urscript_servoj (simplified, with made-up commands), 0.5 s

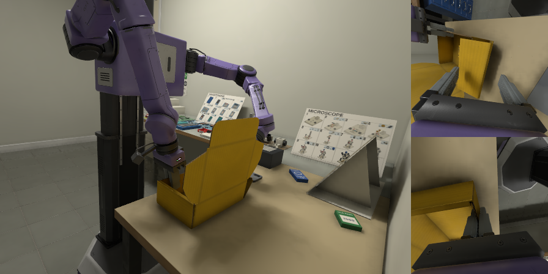R joints 118 11 14 114 -24 -6 -61, 404 -144 794, 2 26 -97, -100 10 0, 7. L joints 83 39 63 85 -26 -44 15, 501 68 829, -7 -70 -71, 7 70 -71, 90. Torso joints 784. Base. Camera 829 -576 1106, -58 78 -25, 78 61 9
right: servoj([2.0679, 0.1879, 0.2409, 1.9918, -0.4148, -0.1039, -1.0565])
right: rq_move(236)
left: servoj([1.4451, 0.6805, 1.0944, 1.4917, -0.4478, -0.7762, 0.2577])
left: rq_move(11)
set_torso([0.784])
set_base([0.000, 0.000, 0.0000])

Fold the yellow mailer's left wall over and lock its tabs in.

right: servoj([2.0666, 0.1881, 0.2411, 1.9904, -0.4146, -0.1055, -1.0565])
right: rq_move(255)
left: servoj([1.6706, 0.3699, 0.8527, 1.5192, -0.6694, -0.6012, 0.6512])
left: rq_move(111)
set_base([0.000, 0.000, 0.0003])
